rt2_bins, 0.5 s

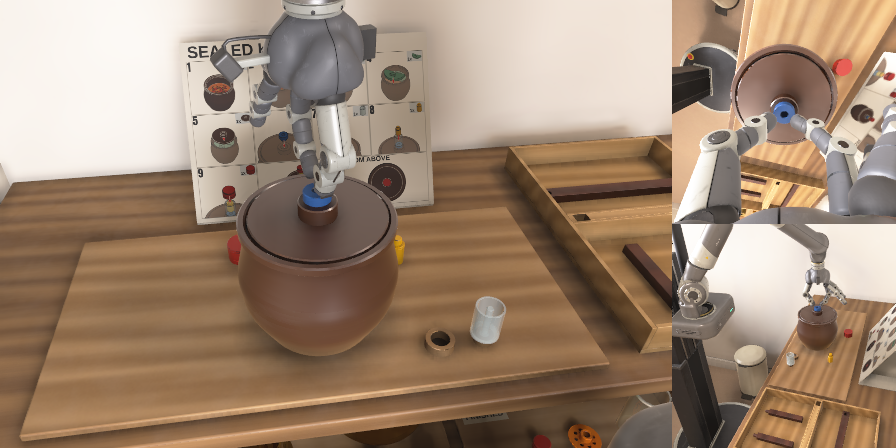R 542 250 1113, 0 0 -100, 98 18 0, 18, tips 0 -22 176, 30 124 157, 0 19 178, -30 124 157. Base. Camera 19 356 1444, 77 -19 -61, -24 -97 0

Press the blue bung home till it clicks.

0 128 128 125 128 128 128 254 128 133 128 128 128 128 128 122 128 128 128 128 128 128 128
